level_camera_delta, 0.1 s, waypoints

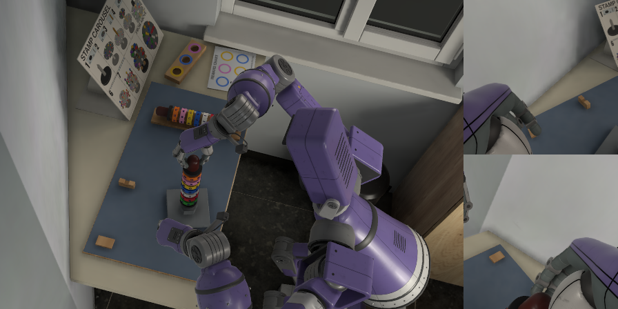R 42 1240 749, 0 100 0, -99 0 -11, 27, tips 15 25 124, 24 66 125, 6 68 125, -10 41 58. L 13 1292 564, 12 94 32, 94 0 -35, 38, tips 15 -11 124, 15 -83 125, 6 -44 74, -10 -40 66. Base. Camera 1539, 10 84 53, 99 -12 0

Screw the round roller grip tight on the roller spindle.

R500500500500574500485t501511498i499495499m500493498r500502498 L500500500501500499499t501499500i500500500m500500500r500500500 B500500500
